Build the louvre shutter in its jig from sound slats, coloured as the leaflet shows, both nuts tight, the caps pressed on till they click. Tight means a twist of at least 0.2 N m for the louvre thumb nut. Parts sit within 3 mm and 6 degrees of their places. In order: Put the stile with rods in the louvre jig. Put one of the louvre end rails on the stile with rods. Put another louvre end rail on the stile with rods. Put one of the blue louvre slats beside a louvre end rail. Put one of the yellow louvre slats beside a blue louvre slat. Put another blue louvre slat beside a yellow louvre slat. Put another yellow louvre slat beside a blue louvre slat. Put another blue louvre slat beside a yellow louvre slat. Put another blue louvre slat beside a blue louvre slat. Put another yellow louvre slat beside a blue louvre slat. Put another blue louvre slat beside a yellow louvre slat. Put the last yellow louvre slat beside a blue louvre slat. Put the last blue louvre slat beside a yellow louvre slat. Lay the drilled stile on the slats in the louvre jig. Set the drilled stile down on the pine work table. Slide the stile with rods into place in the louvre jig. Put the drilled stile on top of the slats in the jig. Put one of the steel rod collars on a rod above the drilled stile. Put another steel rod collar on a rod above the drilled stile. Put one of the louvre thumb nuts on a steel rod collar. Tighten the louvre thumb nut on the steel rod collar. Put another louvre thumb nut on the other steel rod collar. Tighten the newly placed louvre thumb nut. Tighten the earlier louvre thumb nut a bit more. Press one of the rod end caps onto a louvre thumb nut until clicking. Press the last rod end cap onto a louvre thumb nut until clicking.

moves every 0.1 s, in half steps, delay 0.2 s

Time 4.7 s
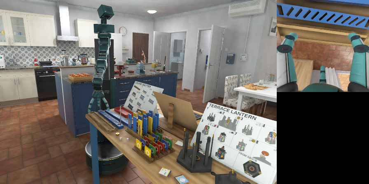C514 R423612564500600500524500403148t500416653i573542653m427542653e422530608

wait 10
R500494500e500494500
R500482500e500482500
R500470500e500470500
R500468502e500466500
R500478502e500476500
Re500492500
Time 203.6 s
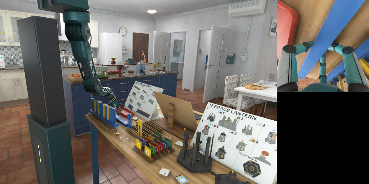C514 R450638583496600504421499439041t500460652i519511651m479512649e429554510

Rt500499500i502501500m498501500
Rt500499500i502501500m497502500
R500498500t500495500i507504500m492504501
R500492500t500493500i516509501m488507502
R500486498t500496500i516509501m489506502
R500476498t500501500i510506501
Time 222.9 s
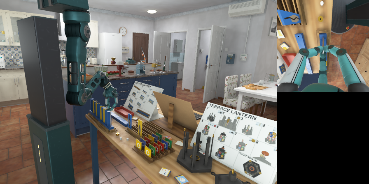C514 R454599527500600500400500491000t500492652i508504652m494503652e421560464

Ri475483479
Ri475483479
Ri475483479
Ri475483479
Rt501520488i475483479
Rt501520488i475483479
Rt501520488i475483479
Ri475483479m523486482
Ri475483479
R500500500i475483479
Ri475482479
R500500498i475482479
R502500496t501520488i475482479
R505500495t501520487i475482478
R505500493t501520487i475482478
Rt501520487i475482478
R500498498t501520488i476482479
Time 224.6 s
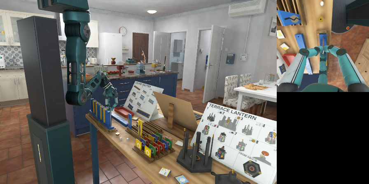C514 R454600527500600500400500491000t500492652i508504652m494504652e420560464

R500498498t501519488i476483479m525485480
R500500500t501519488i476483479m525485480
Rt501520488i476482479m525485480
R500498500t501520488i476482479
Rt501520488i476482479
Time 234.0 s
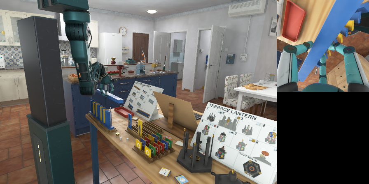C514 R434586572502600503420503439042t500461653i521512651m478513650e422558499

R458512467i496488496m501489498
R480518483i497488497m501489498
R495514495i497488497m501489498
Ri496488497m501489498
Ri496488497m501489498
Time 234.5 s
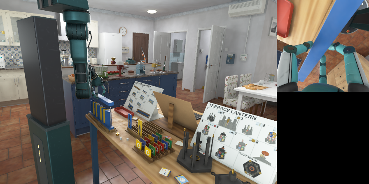C514 R423589563504600503420505441042t500461653i521512651m478513650e420559492

Ri496488497m501489498
R498500500i496488497m501489498
R498504500i496488496m501489498
R500508500502500500500i496488496m501489498
R500512498i496488496m501490498
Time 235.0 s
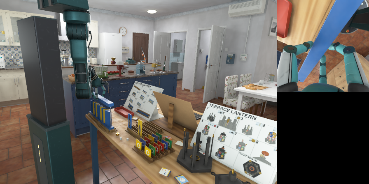C514 R423590563503600503420504441042t500461653i521512651m478513650e420559492

R500512498i497488497m501490498
R500512500i497488497m501490498
R500510500i497488497m501489498
R500508498i496488497m501489498
R500504498i496488497m501490498
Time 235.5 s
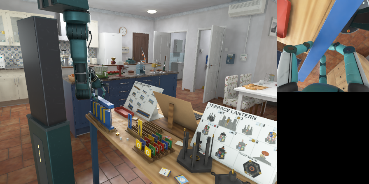C514 R423593563503600504420505441042t500461653i521512651m478513650e421560490

R500502500i496488496m501490498
Ri496488496m501490498
Ri496488496m501490498
Ri497488497m501489498
R500500500i497488497m501489498
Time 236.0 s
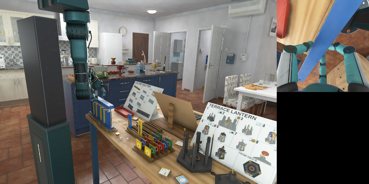C514 R423594563503600504420505441042t500461653i521512651m478513650e421560490

R500510500i497488497m501489498
R500522498i497488497m501489498
R500532498i496488497m501489498
R500534500i496488497m501489498
R500528500i496488497m501490498
R500518500i496488496m501490498
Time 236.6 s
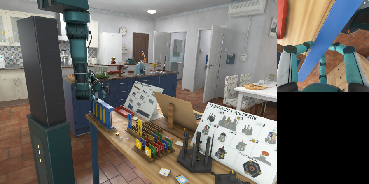C514 R423600563503600504420505441042t500461653i521512651m478513650e421560488

R500510500i496488496m501490498
R500506500i496488496m501489498
R500504498i497488497m501490498
Ri497488497m501489498
Ri497488497m501489498
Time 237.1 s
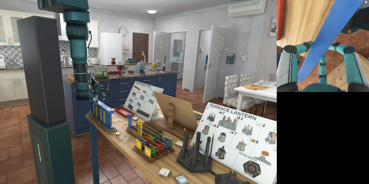C514 R423603563503600504420505441042t500461653i521512651m478513650e421560487

Ri496488497m501489498
Ri496488497m501490498
R500500500500500498500i496488497m501490498
R500504500i496488496m501490498
R500508500i496488496m501490498
R500510500i496488496m501490498
R500508500i497488497m501489498
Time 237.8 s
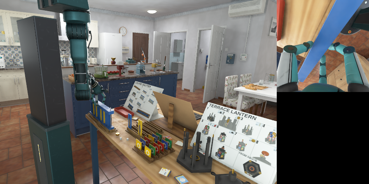C514 R423604563504600504420505441042t500461653i521512651m478513650e421560487

R500506500i497488497m501489498
Ri497488497m501489498
Ri497488497m501490498
Ri497488497m501490498
Ri497488497m501489498
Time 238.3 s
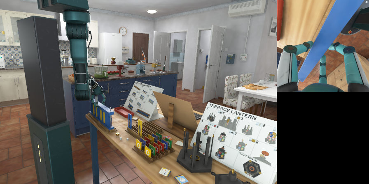C514 R423605563504600504420505441042t500461653i521512651m478513650e421560487

R500502500t500515496i497491498m501492499
Rt500505499i499497500m500497500
Rt500499500i501500500m499500500
Rt500499500i501501500m499501500
Rt500499500i502501500m498501500
R502500500t500499500i503501500m497502500
R502498500t500495500i507504501m492504501
R500492500t500493499i515509501m488507501
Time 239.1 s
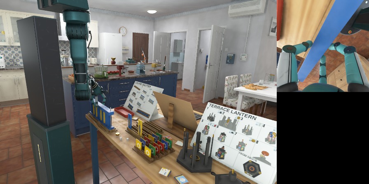C514 R423606563504600504420505441047t500458653i523513651m476514650e421560487

R500486500t500497499m490506501
R500474500t500501500i508505501
R500468500t500504500m497502501
R500472502t500504500
R500480500
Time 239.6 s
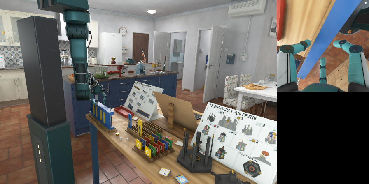C514 R423601563504600504420505441069t500455653i537521652m464521652e421560488

R500484500
R500482500
R500472500
R500466500
R500470500
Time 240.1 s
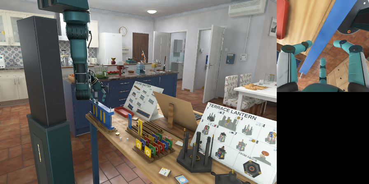C514 R423595563504600504420505441069t500457652i537521653m463521652e421560489

R500480500
R500488500
hold
hold
hold
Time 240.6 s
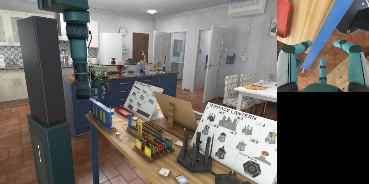C514 R423590563504600504420505441069t500457652i537521653m463521652e420560491

Rt500498501i501501501m498501501
Rt500488503i510506503m489506503
Rt500474503i523513502m477513502
Rt500467500i530518499m470518499
Rt500473498i526515497m474515497
Rt500483497
hold
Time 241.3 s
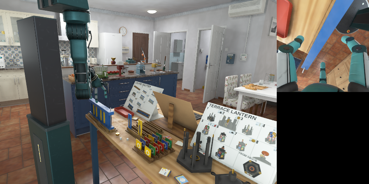C514 R423590563504600504420505441138t500423655i567539654m433539654e420560491

hold
hold
R490502501500496500500t500511500i495497500m505497500
R478504501500490500500t500513500i490494500m510494500
R470506500498484500500i490495500m510494500
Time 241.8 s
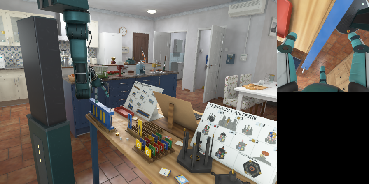C514 R422590563504600504420505440148t500418653i572541653m428541653e420560491

R466506500498482502500t500507499i491495499m509495499
R464506500500482502500t500505500i491495500m509495500
R462506499500480500500t500505500i491495500m510494500
R464506500498480500500t500505500i490494500m511494500
R464504502498482502500t500507500i490494500m510494500
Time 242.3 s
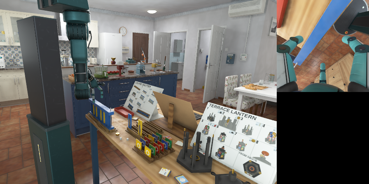C514 R413592563503600504431505428114t500433653i556532653m445532653e419560490

R464504502500482502500t500508500i490494500m510494500
R464506502500482502500t500508500i490494500m510494500
R464506500498480502500t500508500i490494497m510494496
R464506500498480500500t500508500i490494492m510494491
R464506502500482500500t500508500i490494488m510494487
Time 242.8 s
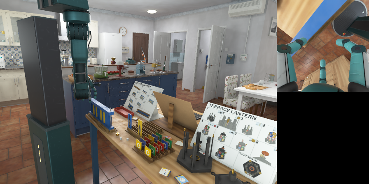C514 R403593563502600502444503417082t500444653i540523652m460523652e418559491

R464506502500482502500t500510498i489494487m510494488
R464504500500482502500t500512492i490494491m510494492
R464504500500482502500t500512489i492496496m503498497
R464506502498480502500t500512487i498499499m503498499
R464506502498480500500t500511491i498499500m503499500
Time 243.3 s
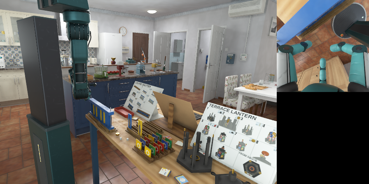C514 R394595563501600502459502409047t500461646i524514637m476514637e416559491

R464506502500482500500t500509495
R464506500500482502500t500502501i498499499m501499499
R464506500498482502500t500497502i494497497m505497497
R464506500498482500500t500498499i499500500m501500500
R466510500500482500500t500504498m499500501
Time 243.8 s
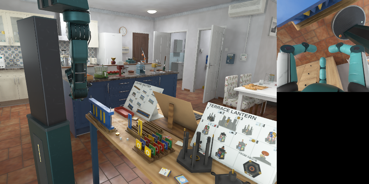C514 R384597564501600501475501403035t500471639i521512636m479512635e413559493

R468516500500482502500
R472520501500484502500
R474524501500488502500
R482530502500492500500
R488532501500494500500
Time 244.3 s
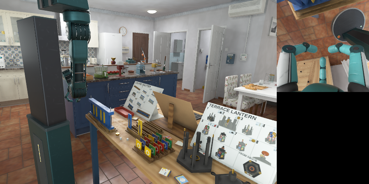C514 R376601564500600500490500401034t500475637i521512636m478513636e411558494

R494530499
R498526498500498502500
R500516500
hold
R500500500500500500500
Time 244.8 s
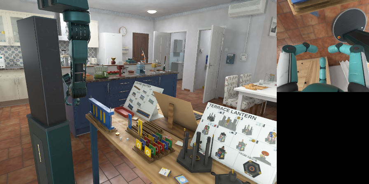C514 R374608564500600500493500400034t500475637i521512636m478513636e412558493

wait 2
B500500503
B500500509
B500500517
B500500525
R498500500 B500500532
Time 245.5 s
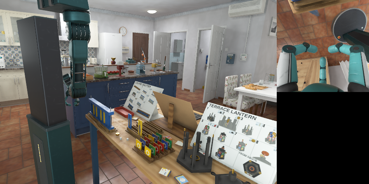C514 R372608563500600500496500400034t500475637i521512636m478513636e411558493

B500500538
B500500544
B500500550
B500500556
B500500561
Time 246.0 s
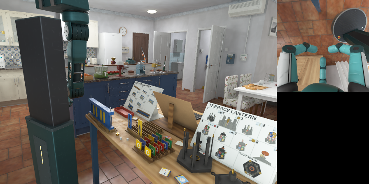C514 R357608556500600500510500401034t500475637i521512636m478513636e406558493

R498500500 B500500566
B500500570
B500500574
B500500578
B500500582
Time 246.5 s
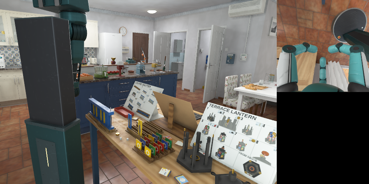C514 R336608540500600500534500406034t500475637i521512636m478513636e398558491

R500498498 B500500584
B500500585
B500500587
B500500588
B500500588
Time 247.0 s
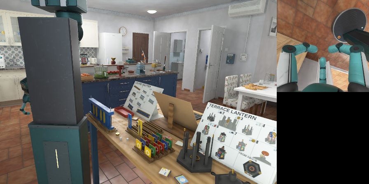C514 R315608513500600500561500421034t500475637i521512636m478513636e390558485

B500500587
B500500586
B500500585
B500500583
B500500580
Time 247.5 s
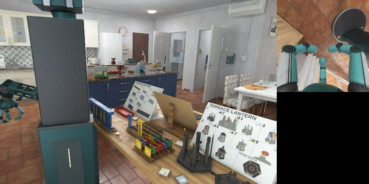C514 R304608480500600500583500444034t500475637i521512636m478513636e384558478

B500500576
B500500573
B500500569
B500500564
R500500502 B500500558
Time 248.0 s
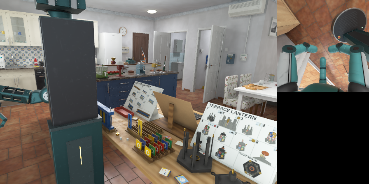C514 R303608450500600500595500468034t500475637i521512636m478513636e380558469

B500500552
B500500546
B500500541
B500500534
B500500527
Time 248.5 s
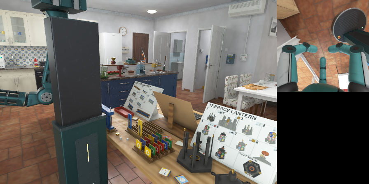C514 R307608430500600500599500486034t500475637i521512636m478513636e379558463

R500500502 B500500520
B500500513
R500500502 B501500506
B504500501
B510500500
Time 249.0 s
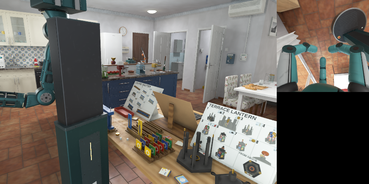C514 R309608424500600500600500493034t500475637i521512636m478513636e379558461

B519500500
B529500500
B538500499
B546500499
B553500500
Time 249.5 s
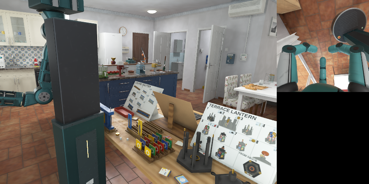C514 R300608431500600500600500493034t500475637i521512636m478513636e370558469

B559500500
B563500500
B567500500
B570500500
B572500500
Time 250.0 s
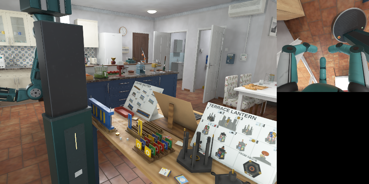C514 R276608451500600500600500493034t500475637i521512636m478513636e346558489

B573500499
B572500499
B570500500
B566500500
B562500500
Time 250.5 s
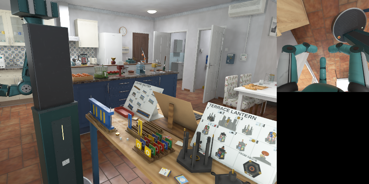C514 R246608475500600500600500493034t500475637i521512636m478513636e316558512

B557500500
B551500500
B543500500
B534500500
B526500500
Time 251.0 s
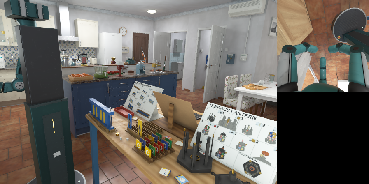C514 R223608493500600500600499493034t500475637i521512636m478513636e294558530

B517500499
B508500499
B504500498
B505500493
B509499487
